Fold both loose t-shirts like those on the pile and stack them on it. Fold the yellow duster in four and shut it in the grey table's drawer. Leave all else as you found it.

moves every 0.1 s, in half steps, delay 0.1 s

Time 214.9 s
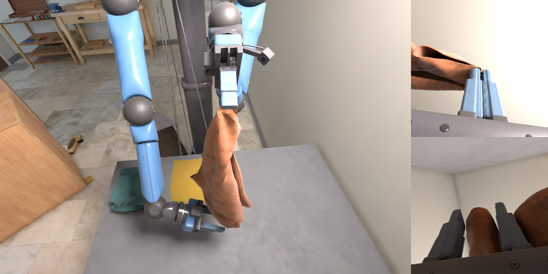C548 R504670306595531489512500599043e439597369 L506554314497530405502405469002e517611396

R500500500500498500509
hold
R500498500
hold
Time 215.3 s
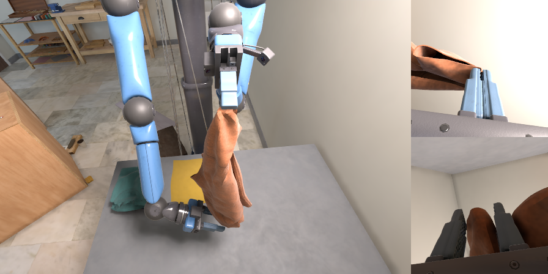C548 R504670306595531490511500599039e439598369 L506554314497531405502405469002e517612395

hold
hold
hold
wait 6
R499500501500502500490
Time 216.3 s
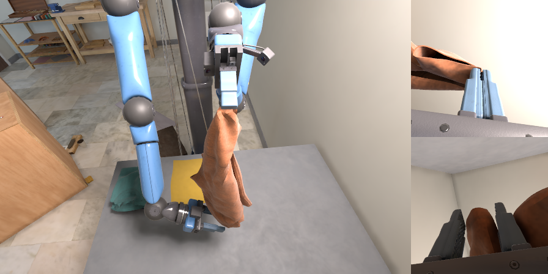C548 R504670306595531490511500599042e439598369 L506554314497530405502405469002e517612395

R499500501500502500490
R500498500500500500490
hold
R500498500500500500490
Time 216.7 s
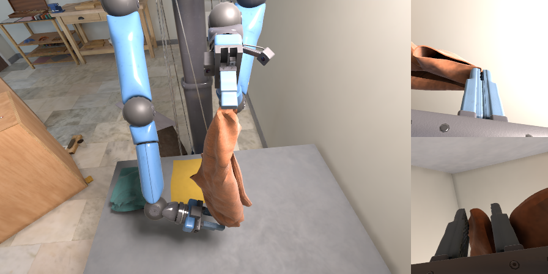C548 R504670306595530490511500599032e439597369 L506554314497530405502405469002e517612395

R500500503500500500490
R500500500500500500490e500496500
R500498500499500501490e500496500
R500498500499500501494
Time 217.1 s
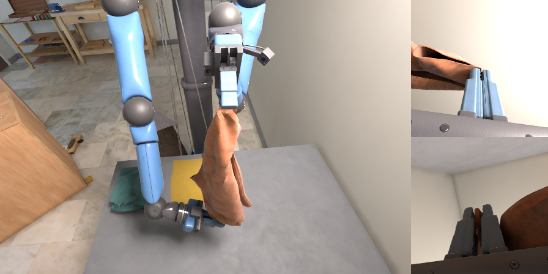C548 R504670306595531490511500599012e439597369 L506554314497530405502405469002e517611396

R501500501500500500494
R500500503
hold
hold
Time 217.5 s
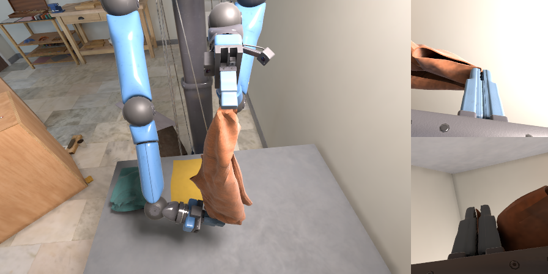C548 R504670306595531490511500599007e439597369 L506554314497530405502405469002e517611396

hold
hold
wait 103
R499498499501500501500e498508510
R497498500500498503500e496518517
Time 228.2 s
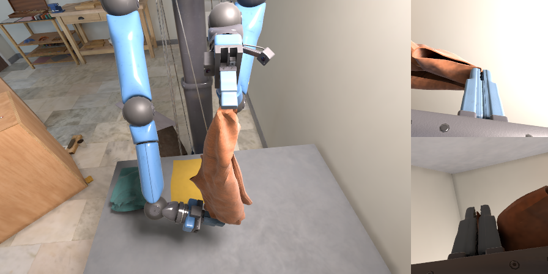C548 R504670306595531490511500599007e438598370 L506554314497530405502405469002e517611396

R493496501498496504500
R486494499501494507500
R476490500502492511500
R469488501501490516500
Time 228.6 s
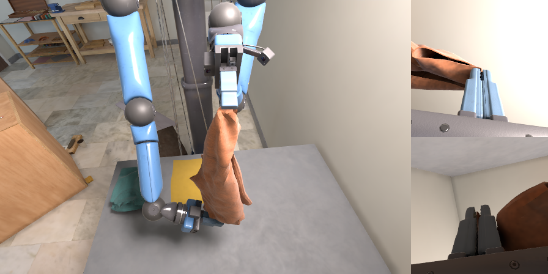C548 R502669306593535493507500600007e436603375 L506554314497530405502405469002e517611396

R461488505500490518500
R456488505500492518500
R453490507501496516500
R454488506501498516500
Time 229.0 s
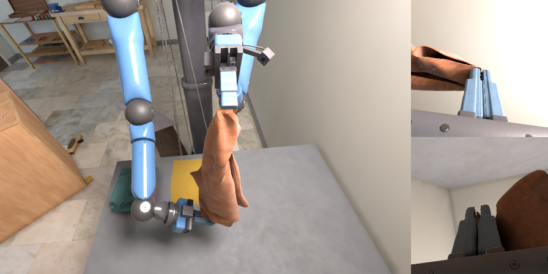C548 R493667306588548499501500600007e433608381 L506554314497530405502405469002e517611396

R457490506499500514500
R466490507499502511500
R473494506501502507500
R481494503501502504500
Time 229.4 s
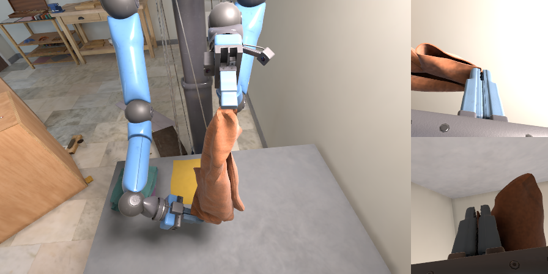C548 R484665308583556498502500600007e430612386 L506554314497530405502405469002e517611396

R491498502
hold
hold
hold
